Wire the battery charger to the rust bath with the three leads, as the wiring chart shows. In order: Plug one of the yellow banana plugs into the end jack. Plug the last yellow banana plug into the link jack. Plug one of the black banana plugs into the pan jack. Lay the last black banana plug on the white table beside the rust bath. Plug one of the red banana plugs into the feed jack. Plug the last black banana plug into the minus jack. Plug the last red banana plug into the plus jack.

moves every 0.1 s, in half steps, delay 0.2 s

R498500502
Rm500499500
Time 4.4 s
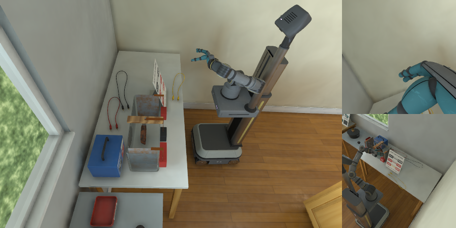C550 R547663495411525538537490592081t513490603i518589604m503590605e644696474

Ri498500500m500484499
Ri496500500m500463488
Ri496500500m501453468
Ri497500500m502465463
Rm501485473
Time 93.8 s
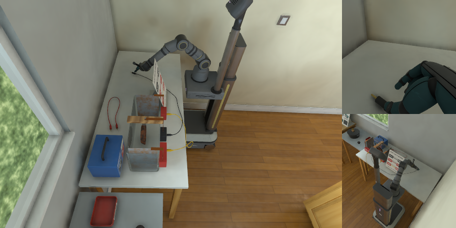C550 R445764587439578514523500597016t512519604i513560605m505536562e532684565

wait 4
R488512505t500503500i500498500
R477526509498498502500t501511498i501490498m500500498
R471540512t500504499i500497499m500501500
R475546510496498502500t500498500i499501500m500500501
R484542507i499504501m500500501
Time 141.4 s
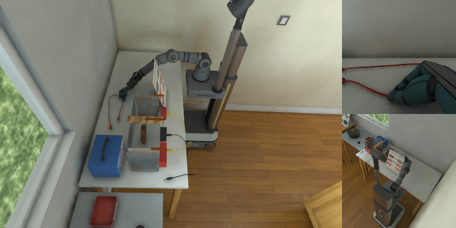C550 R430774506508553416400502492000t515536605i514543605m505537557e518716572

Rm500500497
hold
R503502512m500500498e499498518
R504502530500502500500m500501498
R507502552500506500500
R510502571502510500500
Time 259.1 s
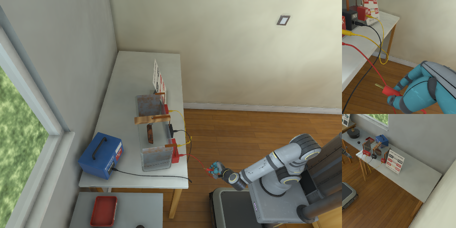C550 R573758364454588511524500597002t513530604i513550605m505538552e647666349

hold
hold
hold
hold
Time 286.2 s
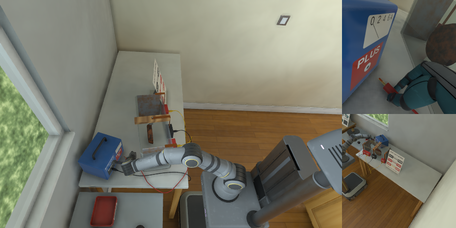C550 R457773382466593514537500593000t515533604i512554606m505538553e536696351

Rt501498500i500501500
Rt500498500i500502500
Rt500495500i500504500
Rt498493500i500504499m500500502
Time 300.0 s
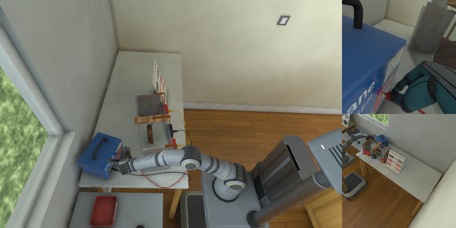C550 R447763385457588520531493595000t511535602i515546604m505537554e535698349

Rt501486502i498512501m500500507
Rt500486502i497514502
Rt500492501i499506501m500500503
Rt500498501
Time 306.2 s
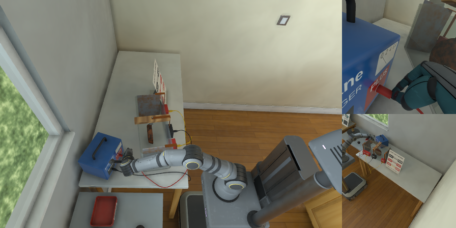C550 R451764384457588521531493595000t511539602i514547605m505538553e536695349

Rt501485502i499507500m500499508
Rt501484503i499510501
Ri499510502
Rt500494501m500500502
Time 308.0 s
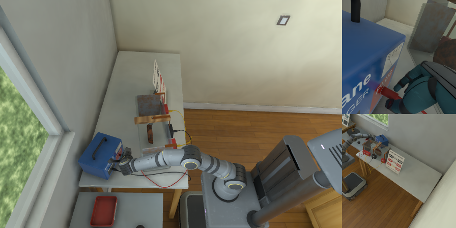C550 R448765385457588520530493595006t513526605i513552605m505536562e535697349

Rt500499500i500497500
Rt500507498i501494498m500500499
Rt501515495i502489495m500500497
Rt502520493i503484493
R502500500m500500497
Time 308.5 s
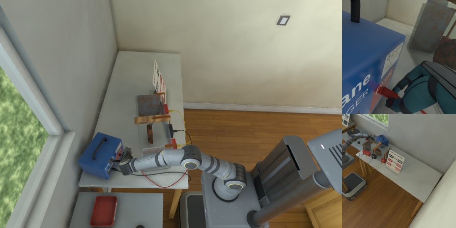C550 R448765385457588520531493595003t513527604i513549605m505537562e535697349

R504498500t501517494m500500497
hold
Rt501517494m500500497
hold
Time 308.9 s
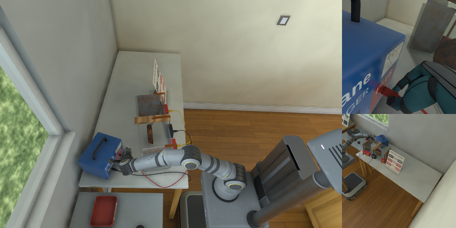C550 R448765385457588520530493595002t513528604i514549605m506537558e535697349

hold
Rt501509497i501492497
Rt500499500i500499500m500500501
Ri500501500
Rt500499500i500501500
Rt500499500i500502500
Rt500498500i500503500
R500500500t500497500
Rt500498500
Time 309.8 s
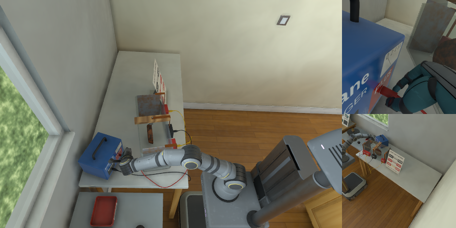C550 R449765385457588520531493595006t514526605i514552605m506537556e536697349

Rt499499500i499501500m500500503
Ri499501500m500500504
R502488500t499495500i499506500m500500502
R504470500m500500502
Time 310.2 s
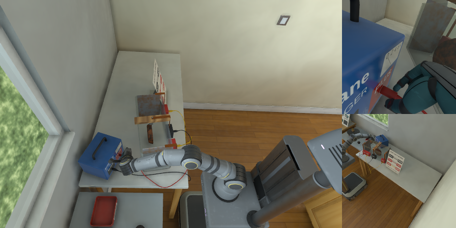C550 R449765385457588520530493595009t513524605i513554605m506537559e535697349

R506446496m500500502
R507426488500498502500
R510410473498498504500m500500502
R513402453498496506500
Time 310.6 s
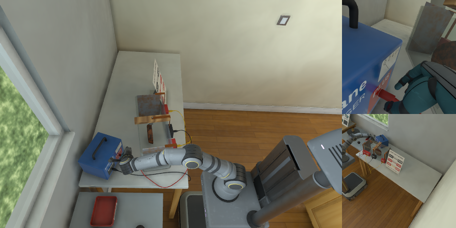C550 R449760385457588520530493595016t512519605i513560605m506537561e538693349

R516396435495496508500
R519396423495494508500
R525398417495494510500
R532402414497492512500
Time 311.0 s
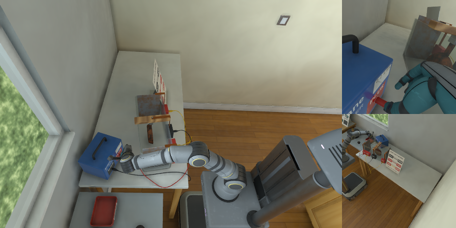C550 R452742375452586517528496596017t512519605i513560605m506536562e544684346

R540410410499490516500
R548416409499488518500
R554422407501484520500
R560426408503482522500
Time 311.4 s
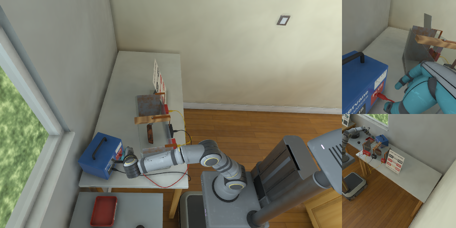C550 R457727360445582514523499597017t512519605i513560605m506536562e555674342

R564432410503482522500
R562438414503484520500
R555450425503486518500
R542462441503488514500
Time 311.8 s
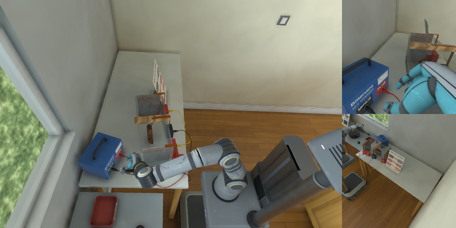C550 R466716347434575509514501599017t512519605i513560605m506536562e570667339

R529474462
R513486481502496504500
hold
hold
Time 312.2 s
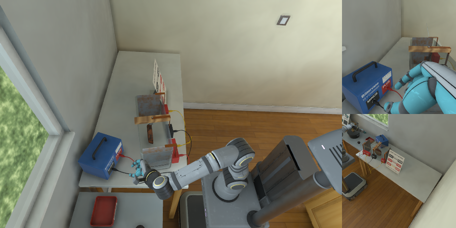C550 R473710337428569506508500600017t512519605i513560605m506536562e577664338

R500500502
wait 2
B495500500
B486500500
B474500500
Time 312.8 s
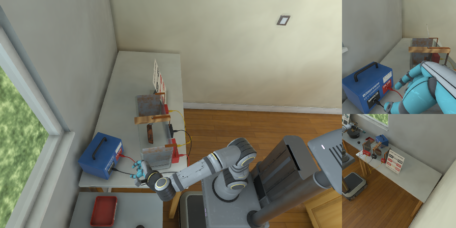C550 R473709337428569506508500600017t512519605i513560605m506536562e578664338

B464500500
B454499500
B446499500
B439499500
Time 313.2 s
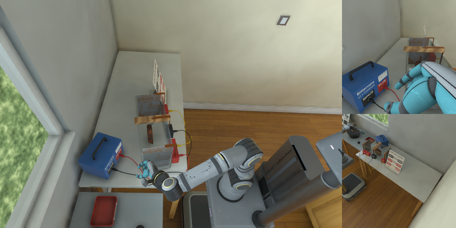C550 R484709337428569506508500600017t512519605i513560605m506536562e591664339

B433500500
B429500500
B426500500
B426499500
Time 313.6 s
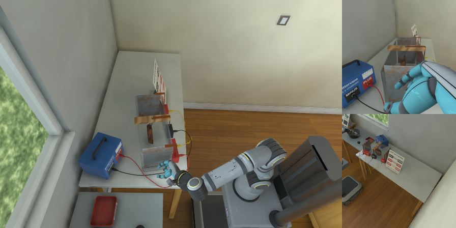C550 R513709337428569506508500600017t512519605i513560605m506536562e617664339

B427499500
B430499500
B434500500
B441500500
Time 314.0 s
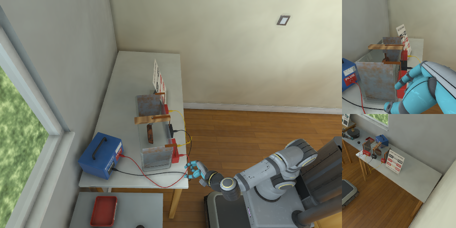C550 R539709338428569506508500600017t512519605i513560605m506536562e646664340

B448500500
B457499500
B467499500
B478500500
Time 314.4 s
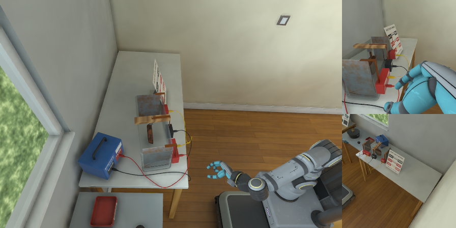C550 R562709338428569506508500600017t512519605i513560605m506536562e668664340

B488500500
hold
hold
hold
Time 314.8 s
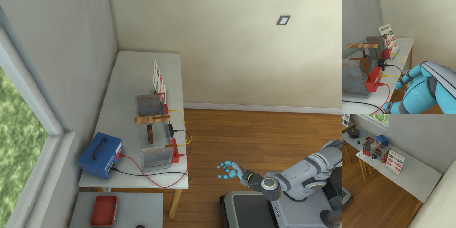C550 R570709339428569506508499600017t512519605i513560605m506536562e674664340

hold
hold
hold
hold
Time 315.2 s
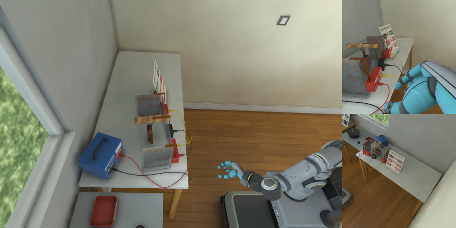C550 R570709339428569506508500600017t512519605i513560605m506536562e674664340

hold
hold
hold
hold
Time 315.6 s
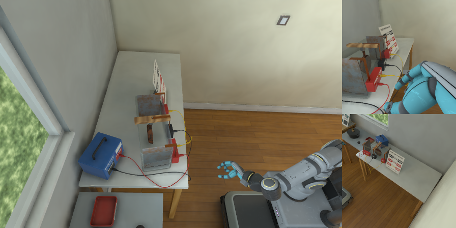C550 R570709339428569506508500600017t512519605i513560605m506536562e674664340

hold
hold
hold
hold
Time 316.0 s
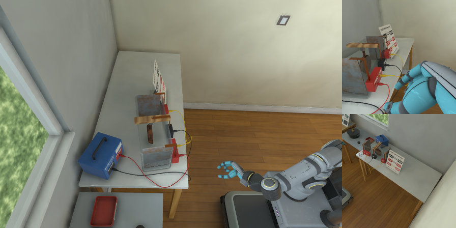C550 R570709339428569506508500600017t512519605i513560605m506536562e674664340

done
